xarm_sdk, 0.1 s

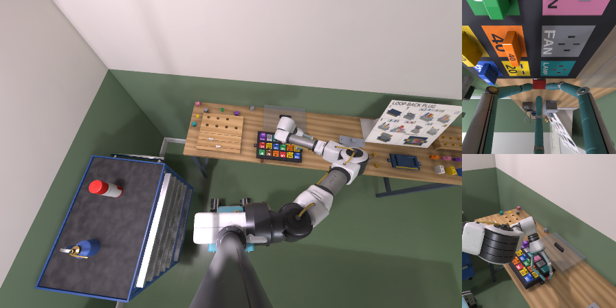R 500 -516 49, -9 -68 -73, 81 -47 34, 28, tips 0 -22 199, 19 12 199, -15 9 198. Base. Camera 36 -10 1095, 36 0 -93, -1 -100 0
arm.set_servo_cartesian([500.2, -516.0, 49.5, 154.7, 36.4, 44.0])
arm.set_gripper_position(137)
arm.move_thumb(0.0, -21.8, 199.2)
arm.move_index(19.2, 11.7, 198.8)
arm.move_middle(-14.9, 8.7, 198.0)
base.move(0.0, 0.0, 0.0)

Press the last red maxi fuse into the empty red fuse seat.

arm.set_servo_cartesian([500.6, -510.9, 55.3, 160.0, 30.4, 46.9])
arm.set_gripper_position(66)
arm.move_thumb(0.0, -18.7, 198.6)
arm.move_index(16.0, 7.3, 197.8)
arm.move_middle(-14.6, 8.6, 197.9)
base.move(0.2, -0.1, 0.0)
